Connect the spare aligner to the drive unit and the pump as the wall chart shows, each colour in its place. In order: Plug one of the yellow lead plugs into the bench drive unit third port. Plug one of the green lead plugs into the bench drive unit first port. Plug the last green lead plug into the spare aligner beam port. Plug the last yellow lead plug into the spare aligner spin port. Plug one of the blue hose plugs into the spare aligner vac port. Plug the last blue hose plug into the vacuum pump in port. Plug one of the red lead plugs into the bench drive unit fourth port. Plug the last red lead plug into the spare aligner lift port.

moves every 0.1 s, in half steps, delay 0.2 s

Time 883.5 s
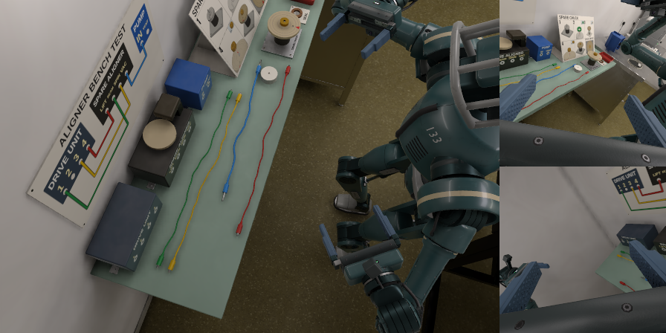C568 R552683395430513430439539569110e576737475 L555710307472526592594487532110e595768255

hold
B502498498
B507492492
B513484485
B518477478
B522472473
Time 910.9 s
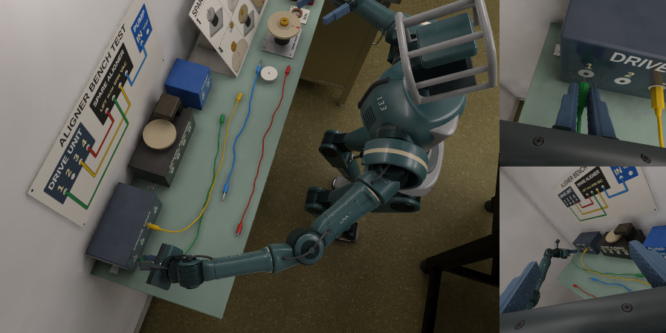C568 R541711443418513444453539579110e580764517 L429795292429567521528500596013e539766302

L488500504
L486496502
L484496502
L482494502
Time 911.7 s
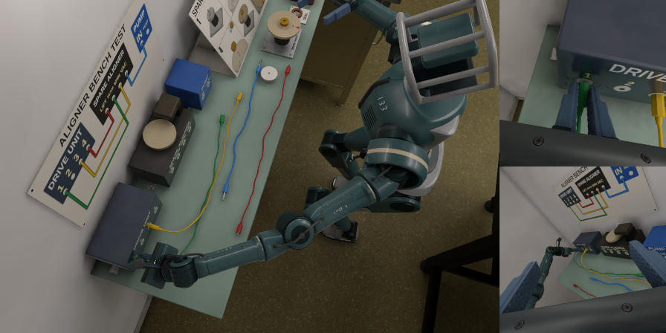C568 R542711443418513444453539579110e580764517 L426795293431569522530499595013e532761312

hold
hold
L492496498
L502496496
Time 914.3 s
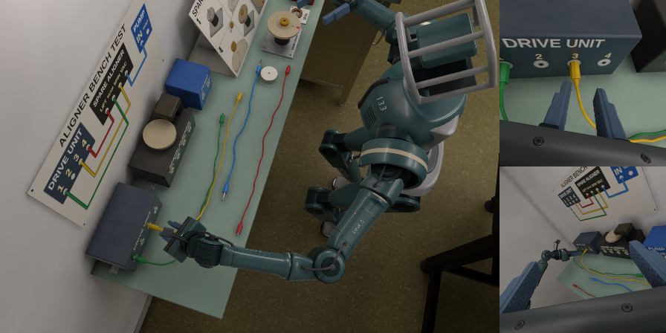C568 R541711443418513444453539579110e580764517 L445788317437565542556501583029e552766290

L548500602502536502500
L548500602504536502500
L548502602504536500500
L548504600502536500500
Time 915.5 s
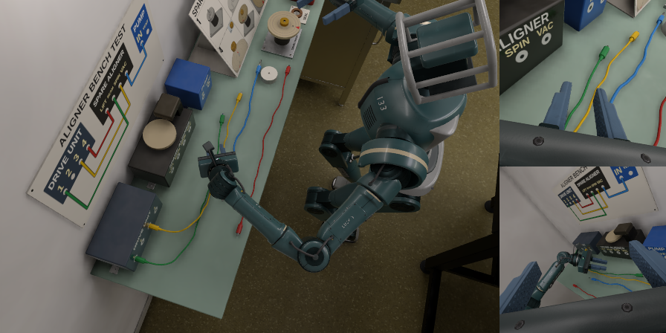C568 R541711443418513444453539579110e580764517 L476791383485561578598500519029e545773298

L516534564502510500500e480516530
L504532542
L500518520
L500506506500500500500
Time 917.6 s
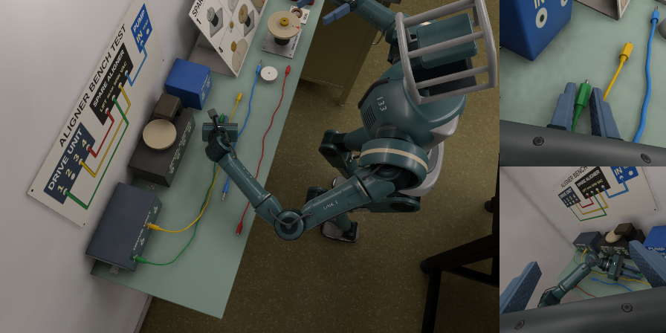C568 R542711443418513444453539579110e580764517 L478807415498560580600500503015e533784320

hold
hold
L498478494
L498454486500498500500
L494432474500488500500
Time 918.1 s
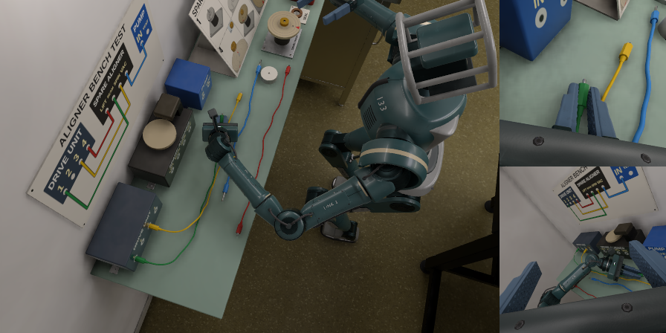C568 R541711443418513444453539579110e580764517 L478807415498560580600500503013e533784320

L486432464500478500500
L480454458500470500500
L478480458500464500500
L478494460500462500500
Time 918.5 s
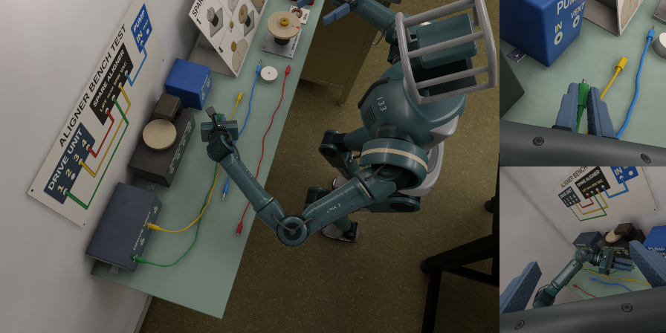C568 R541711443418513444453539579110e580764517 L476793409488560579599500515013e533778315

L478496458500462500500
L480494458500462500500
L478494458500462500500
L478494458500462500500
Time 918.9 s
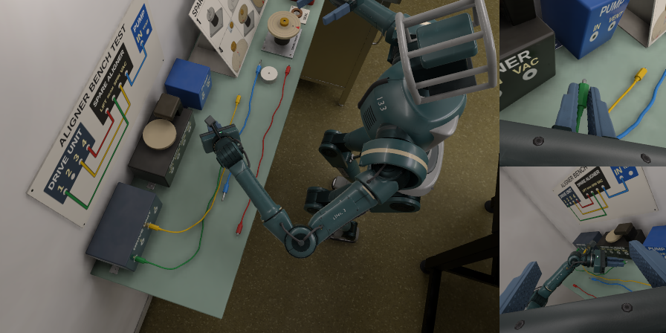C568 R541711443418513444453539579110e580764517 L471791400467560573591500542013e538775307

L478494456500462500500
L480494454500462500500
L480496456500462500500
L480496456498462500500
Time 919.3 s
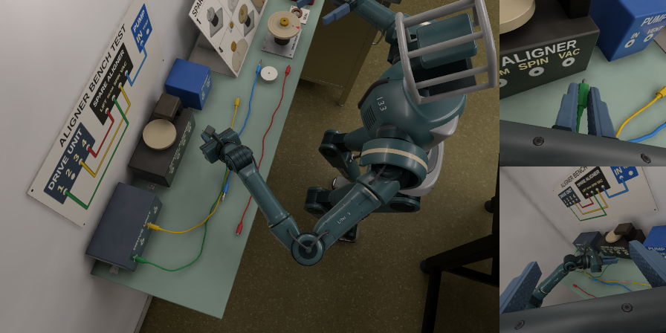C568 R541711443418513444453539579110e580764517 L467790390447560561576500566013e541772301

L480494456500462500500
L480494452500460500500
L480496452500462498500
L478502456500464500500e498496502
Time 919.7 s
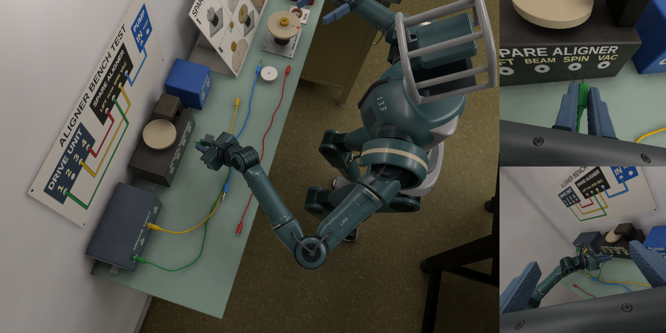C568 R541711443418513444453539579110e580764517 L463789380432560543554500584013e543771299

L476514464500466500500
L476530480500478500500
L478540494500490500500
L488528500
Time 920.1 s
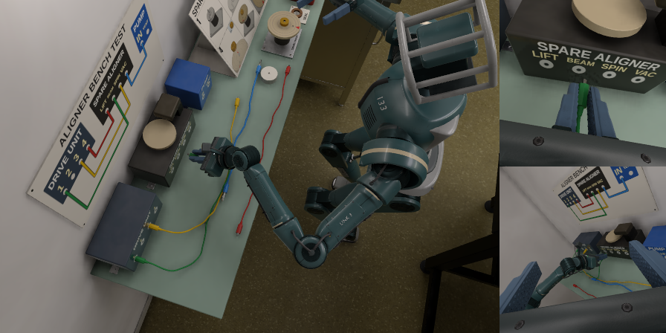C568 R541711443418513444453539579110e580764517 L458790372424560525531500595013e543771299

hold
hold
hold
hold
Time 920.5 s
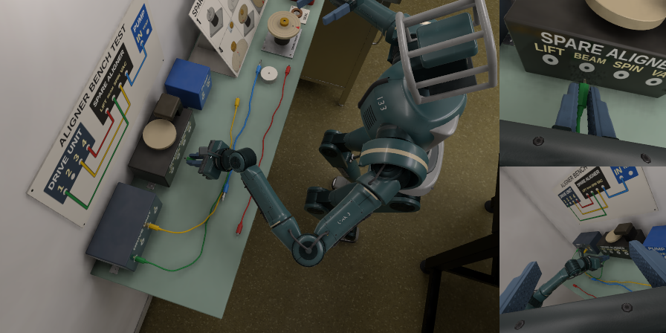C568 R541711443418513444453539579110e580764517 L456795371423560523528500596013e542774301

hold
hold
L498498502
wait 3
L498500500
L494502502
L490502502
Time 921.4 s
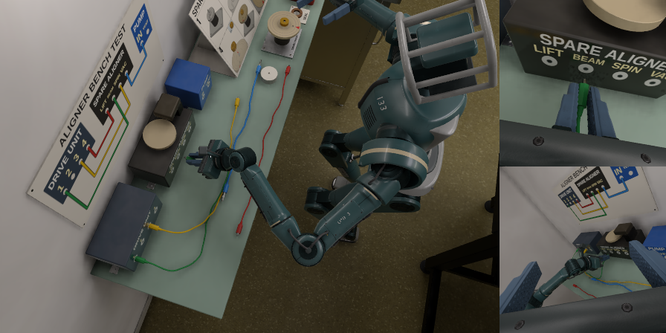C568 R541711443418513444453539579110e580764517 L455795372423560523529500596013e542774301

L490502502
L490502502
L488502504
L488500504
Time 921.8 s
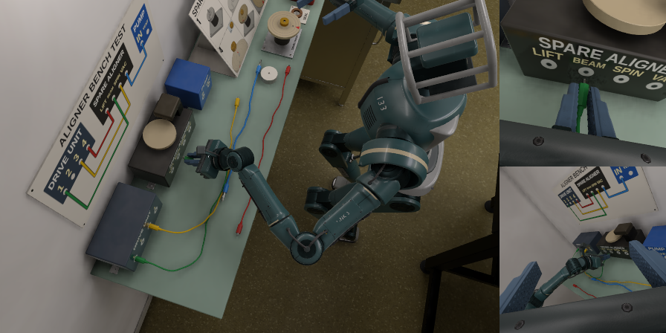C568 R541711443418513444453539579110e580764517 L454795372423560523529500596013e541774302

L490500504
L490500502
L488500502
L488498502
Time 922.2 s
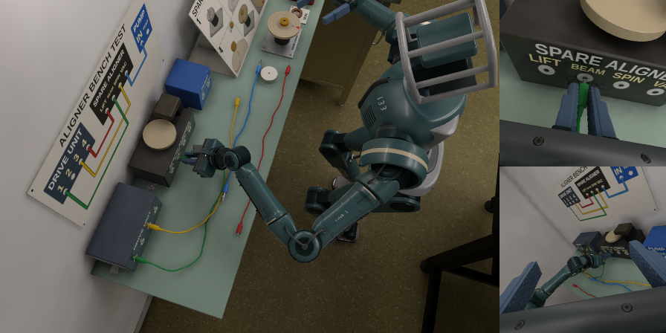C568 R541711443418513444453539579110e580764517 L451796373423560523529500596013e540774304

L486498504
L484498504
L482498504500498502500
L480498504
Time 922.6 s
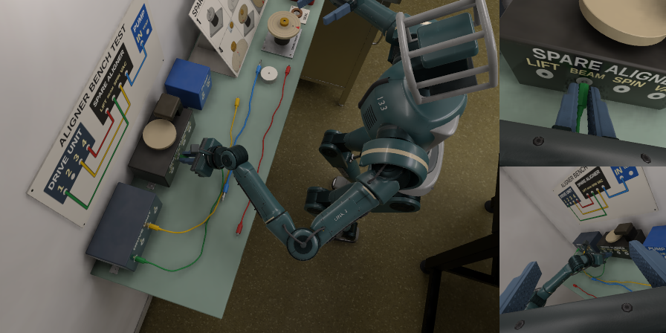C568 R542711443418513444453539579110e580764517 L450796373424560523529500596013e539775305

L482498504
hold
hold
L494498500
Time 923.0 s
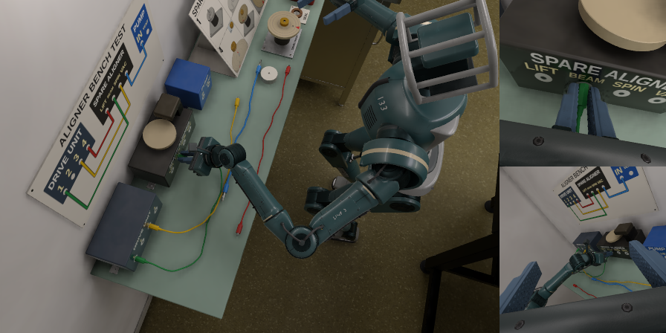C568 R542711442418513444453539579110e580764517 L449796374424561522528500596013e538775306

L502500498
L504500498
L504498498
hold
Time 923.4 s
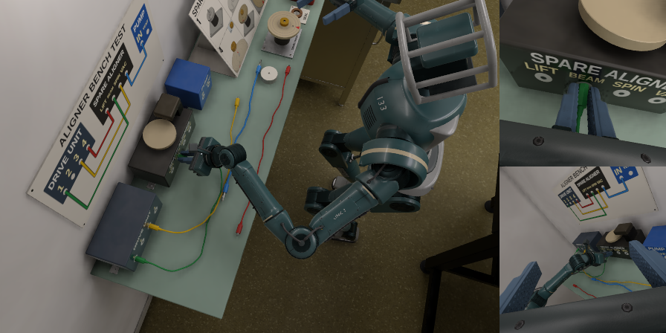C568 R541711443418513444453539579110e580764517 L449796374423560522528500596013e538775306

hold
L502498498500500500516
hold
L500500498
hold
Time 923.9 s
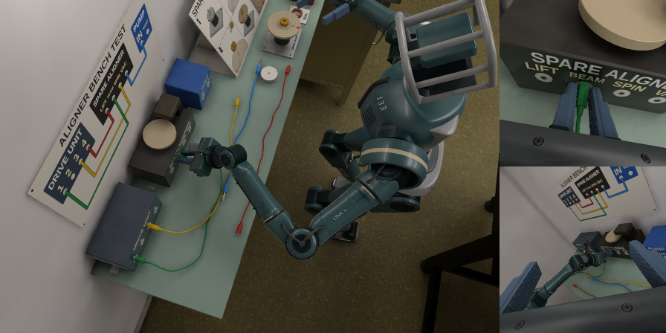C568 R541711443418513444453539579110e580764517 L449796373423560522528500596021e539775306

hold
hold
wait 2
L518484498500502500500
L536468496500504500500
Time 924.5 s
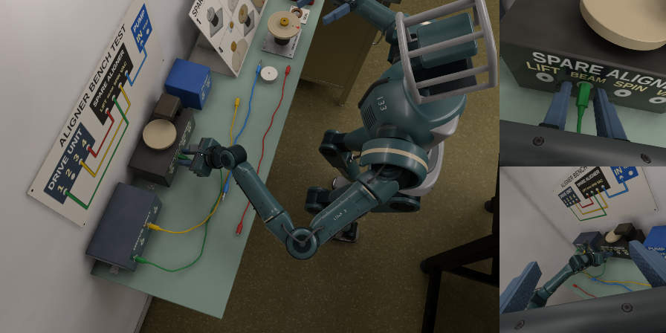C568 R541711443418513444453539579110e580764517 L449796373423560522528500596029e539775305

L550462506500516500500
L556472524500528498500
L550486536500534500500
L540498542500538500500
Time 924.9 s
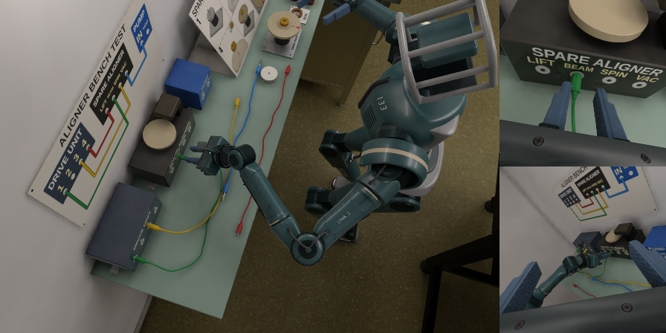C568 R541711443418513444453539579110e580764517 L457790374425560529536500593029e541773301

L534504544500538500500
L534504544500538500500e500492498
L536504544500538498500
L536502542500538500500
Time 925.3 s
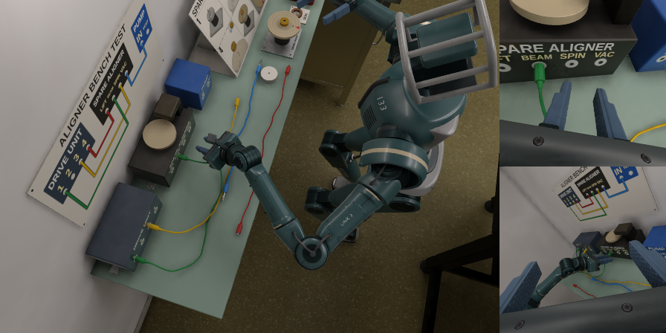C568 R541711443418513444453539579110e580764517 L466789384436560548560500580029e544771298

L538502542500538500500
L538502542500538500500
L536502542500538500500
L538504542500538500500
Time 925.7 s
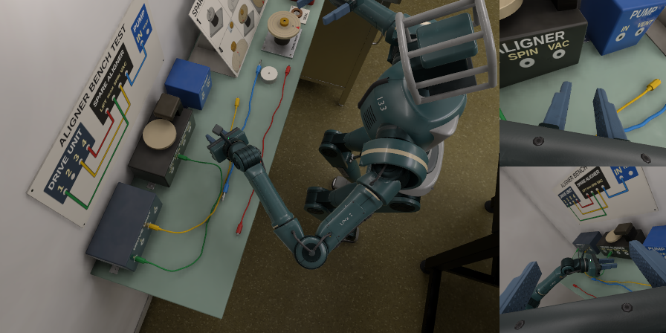C568 R541711443418513444453539579110e580764517 L474790393452560564580501560029e543771299

L540504542500540498500
L538504540500538498500
L538504540502538500500
L538506540502538500500
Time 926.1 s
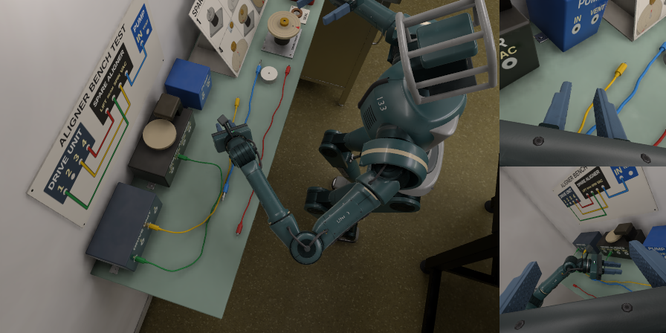C568 R541711443418513444453539579110e580764517 L482790402472560575594500535029e541772302

L534518548500534500500
L530532558500530500500
L518538552500518500500
L506534538
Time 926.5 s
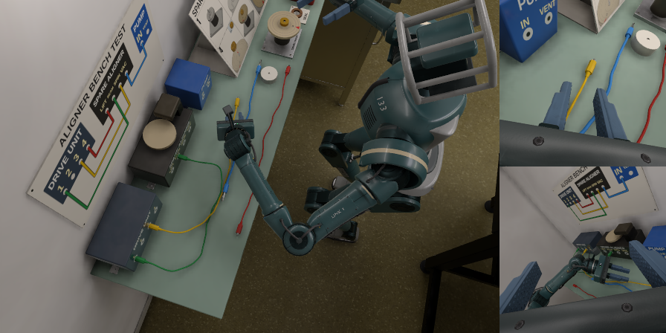C568 R541711443418513444453539579110e580764517 L490793412493560580600500509029e537776308

L502520520
L500508506500500500500
hold
hold
